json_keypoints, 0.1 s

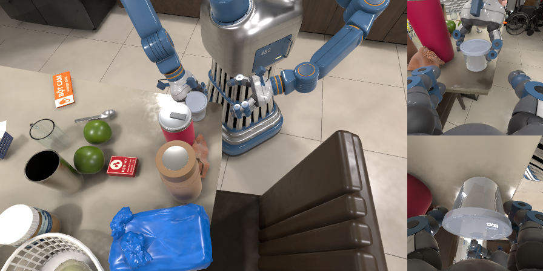R 292 -434 56, 37 20 -91, -63 77 -9, 74, tips 0 -49 116, 15 47 117, -15 48 117. L 351 -311 77, -41 -88 -25, -91 42 0, 94, tips 0 59 116, 15 -57 118, -15 -57 117. Camera 732 -619 682, -44 21 -87, 50 86 -4
{"right": {"points": [247.0, -458.6, 165.0, 321.2, -470.8, 60.4, 262.4, -398.0, 52.4], "thumb": [0.0, -48.7, 115.6], "index": [15.5, 47.4, 117.4], "middle": [-15.1, 48.3, 117.2]}, "left": {"points": [399.7, -206.0, 107.8, 299.3, -287.3, 77.0, 402.3, -335.2, 77.5], "thumb": [0.0, 59.0, 115.7], "index": [15.4, -57.1, 117.7], "middle": [-14.9, -57.2, 117.3]}}

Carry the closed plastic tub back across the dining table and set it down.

{"right": {"points": [247.0, -458.6, 165.2, 315.7, -463.9, 59.8, 267.9, -404.9, 53.2], "thumb": [0.0, -37.9, 114.6], "index": [15.5, 41.9, 117.4], "middle": [-15.1, 41.3, 117.3]}, "left": {"points": [399.7, -206.0, 107.8, 298.9, -287.0, 77.0, 402.7, -335.4, 77.5], "thumb": [0.0, 59.3, 115.7], "index": [15.4, -57.2, 117.6], "middle": [-14.9, -57.6, 117.3]}}
